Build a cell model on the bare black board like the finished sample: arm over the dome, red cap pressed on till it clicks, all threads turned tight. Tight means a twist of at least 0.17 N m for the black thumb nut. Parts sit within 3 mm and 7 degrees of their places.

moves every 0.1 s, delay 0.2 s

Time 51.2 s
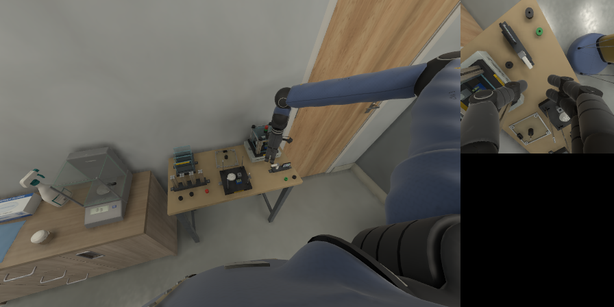C548 R560673403500600493471494405037t500470676i515529678m485529678e643542356 E486548

R521518504500472501500
R519519503500476501500
R512517501501484501500
R505512500501492501500
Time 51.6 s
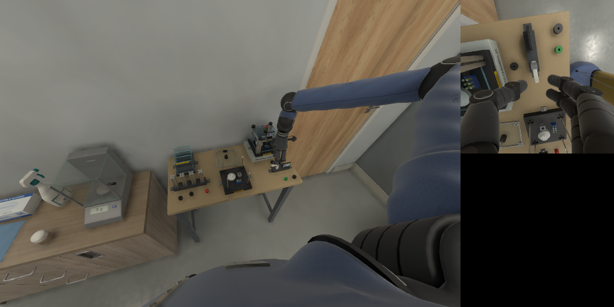C548 R570681406501600494513494401037t500470676i515529678m485529678e645545354 E486548

R501506499
hold
R498499499
hold
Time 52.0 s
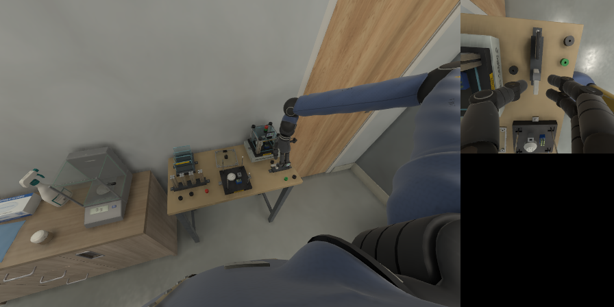C548 R572686406501600494524494403037t500470676i515529678m485529678e645546353 E486548

hold
hold
R499507498500500499500t500504500i500495500m500495500
R499515498
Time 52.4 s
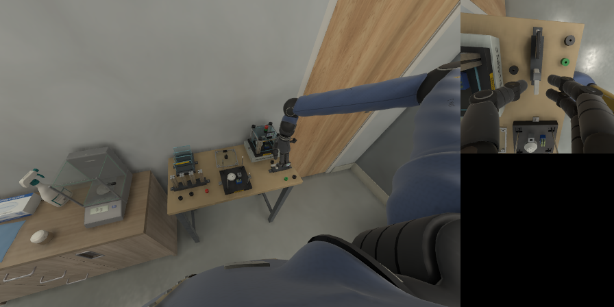C548 R572686406501600494523494403037t500470676i515529678m485529678e645546354 E486548

R499516498t500504500i500495500m500495500
R500512499500499500500t500504500i500495500m500495500
R500508498t500504500i500495500m500495500
R499505499t500504500i500495500m500495500
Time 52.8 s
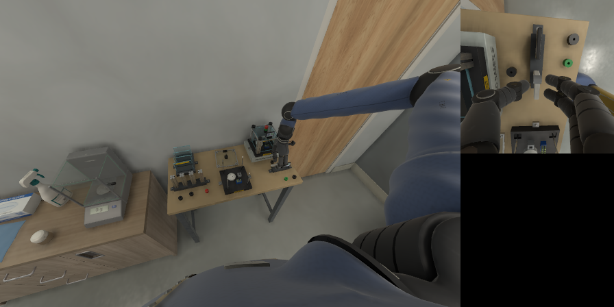C548 R572693406502600494524494403026t500475676i515523678m485523678e643549355 E486548

R499501499t500504500i500495500m500495500
Rt500504500i500495500m500495500
Rt500504500i500495500m500495500
Rt500504500i500495500m500495500
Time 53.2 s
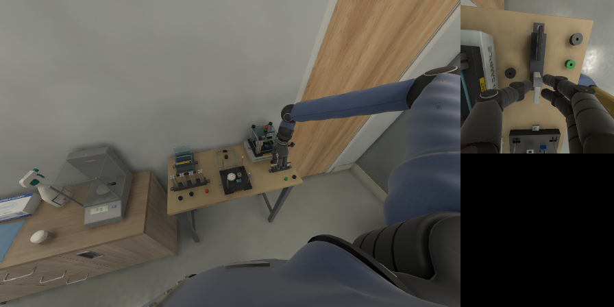C548 R572694406502600494524494403015t500480676i515517678m485517678e643550356 E486548

Rt500499500i500500499m500495500
Rt500503499i500496499m500498499
Rt500512495i500491496m500493496
R499497499t500520492i500485494m500487494
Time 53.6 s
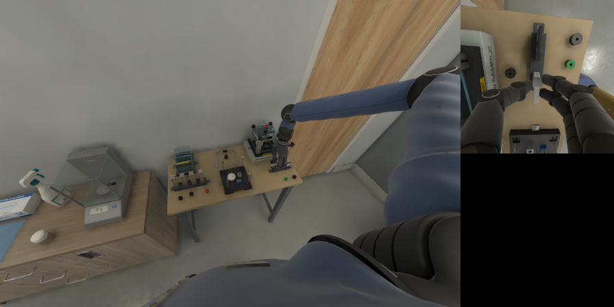C548 R572694406502600494524494403013t500480677i515516678m485514678e643550356 E486548

R499488498t500521490i500483493m500485493
R498477498t500520491
R492467497m500485494
R484463495
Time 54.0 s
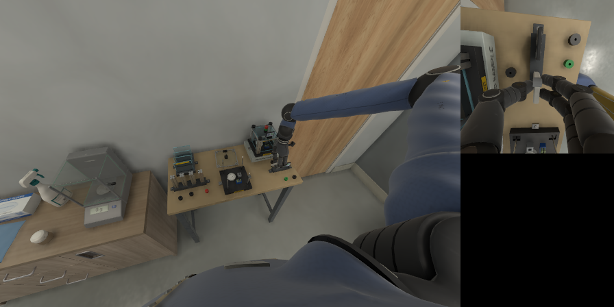C548 R572690406502600494524494403009t500483676i515515678m485513677e644549354 E486548

R470463493
R460467491e483486514
R453471490499500500500e477487518
R451475488e477490518
